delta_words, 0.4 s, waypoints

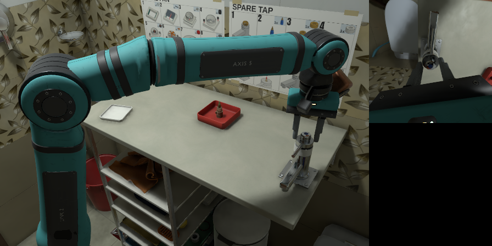R 278 490 630, 0 100 0, -94 0 34, 40. Camera 629, -4 56 83, 100 7 0

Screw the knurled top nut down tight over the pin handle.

R up 1 tipaway 0 close 40
